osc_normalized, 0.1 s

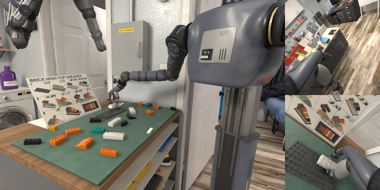R 204 -701 61, -1 10 -100, 49 -87 -9, 28, tips 15 25 124, 24 67 125, 6 67 125, -10 43 56, -22 41 51. L 607 53 398, 0 0 -100, -100 0 0, 96, tips 15 12 123, 21 -106 124, 4 -106 125, -13 -107 122, -28 -104 102. Base. Camera 651 352 371, -54 -82 -21, -84 54 2

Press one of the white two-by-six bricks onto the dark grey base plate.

[-0.002, 0.001, -0.001, 0.000, 0.000, 0.000, 0.74, 0.000, 0.000, 0.000, 0.000, 0.000, 0.000, 0.000, 0.000, 0.000, 0.000, 0.000, 0.000, 0.000, 0.000, 0.000, 0.000, 0.000, 0.000, 0.000, 0.000, 0.000, -1.00, 0.000, 0.000, 0.000, 0.000, 0.000, 0.000, 0.000, 0.000, 0.000, 0.000, 0.000, 0.000, 0.000, 0.000, 0.000, 0.000, 0.000, 0.000]
